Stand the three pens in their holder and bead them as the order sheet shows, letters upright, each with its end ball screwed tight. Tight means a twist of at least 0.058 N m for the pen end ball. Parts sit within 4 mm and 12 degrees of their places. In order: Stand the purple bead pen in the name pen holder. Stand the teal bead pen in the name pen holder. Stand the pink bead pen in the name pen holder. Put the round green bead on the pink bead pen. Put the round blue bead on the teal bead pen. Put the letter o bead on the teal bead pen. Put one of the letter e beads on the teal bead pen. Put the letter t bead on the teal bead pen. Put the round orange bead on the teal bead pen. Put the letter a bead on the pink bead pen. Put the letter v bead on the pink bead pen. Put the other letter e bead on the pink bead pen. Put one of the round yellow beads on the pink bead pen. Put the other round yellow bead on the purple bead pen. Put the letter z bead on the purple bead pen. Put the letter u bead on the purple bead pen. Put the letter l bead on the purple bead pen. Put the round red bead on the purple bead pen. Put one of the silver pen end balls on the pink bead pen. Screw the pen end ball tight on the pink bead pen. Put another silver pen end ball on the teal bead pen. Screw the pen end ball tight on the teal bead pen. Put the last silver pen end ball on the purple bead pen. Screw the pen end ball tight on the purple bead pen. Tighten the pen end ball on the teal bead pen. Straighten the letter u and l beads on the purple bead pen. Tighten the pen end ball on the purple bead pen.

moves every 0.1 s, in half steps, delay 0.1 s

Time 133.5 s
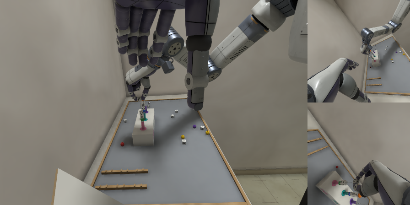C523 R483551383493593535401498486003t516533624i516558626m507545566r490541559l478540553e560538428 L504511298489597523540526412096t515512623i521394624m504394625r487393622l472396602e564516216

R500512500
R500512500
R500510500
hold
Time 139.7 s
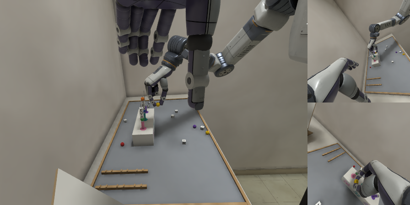C523 R496554385502600492403500477003t515534624i516559625m506544565r490541557l479540552e577536445 L504511298489597523540526412096t515512623i521394624m504394625r487393622l472396602e564516216

R441468504
R465486502m500501499r500502499l500501499
hold
hold
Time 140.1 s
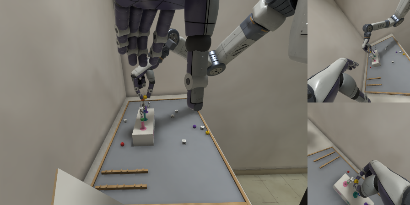C523 R487550386502600492403500476003t515534624i516559625m507545563r490543556l478542551e570535442 L504511298489597523540526412096t515512623i521394624m504394625r487393622l472396602e564516216

hold
hold
hold
R482506491
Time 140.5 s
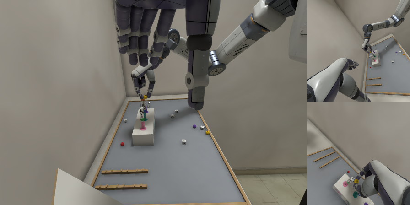C523 R488550386502600492403500477003t515534624i516559625m507545563r490543556l478542551e570535442 L504511298489597523540526412096t515512623i521394624m504394625r487393622l472396602e564516216

R468510484498500499500
R474514488
R491516497
R500516500
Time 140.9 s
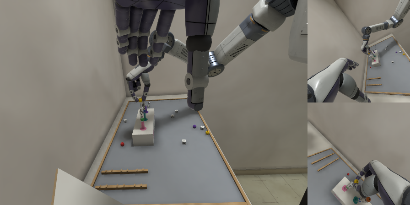C523 R483552383503600491403500477003t515534624i516559625m507545563r490543556l478542551e567535439 L504511298489597523540526412096t515512623i521394624m504394625r487393622l472396602e564516216

R502512501
R502506501
hold
hold
